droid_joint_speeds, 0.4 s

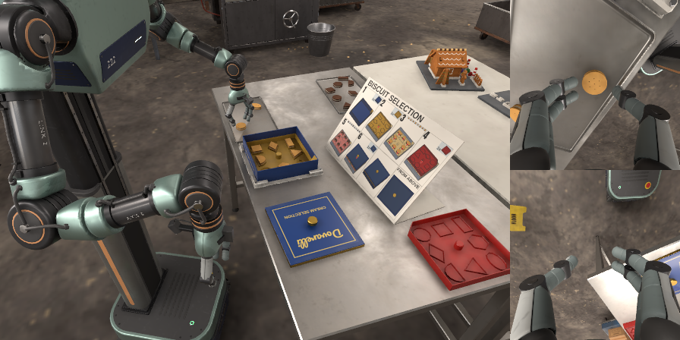R joints 0 27 113 28 -110 -79, 402 -339 185, 0 0 -100, 0 100 0, 50, tips 0 -34 145, 12 33 146, -12 33 146. L joints -29 46 99 44 -67 57, 273 454 43, 0 0 -100, -65 -76 0, 49, tips 0 34 146, 12 -33 147, -12 -32 147. Torso joints 936. Base. Camera 584 -742 822, -16 74 -65, 98 18 -4

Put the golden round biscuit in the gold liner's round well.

[0.00, 0.00, 0.00, 0.00, 0.00, 0.00, 0.61, 0.000, 0.000, 0.000, 0.000, 0.000, 0.000, 0.000, 0.000, 0.000, 0.09, -0.17, -0.17, -0.11, 0.02, -0.14, 0.61, 0.000, 0.000, 0.000, 0.000, 0.000, 0.000, 0.000, 0.000, 0.000, 0.000, 0.000, 0.000, 0.000]
